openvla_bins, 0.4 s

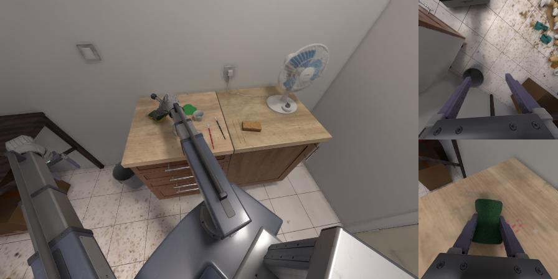R -340 -155 934, -59 19 79, 51 -67 54, 47. L -742 171 752, 0 63 78, -65 59 -48, 80. Camera 1524, 0 -63 -78

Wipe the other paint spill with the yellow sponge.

130 124 131 128 128 128 145 128 128 128 128 128 128 255
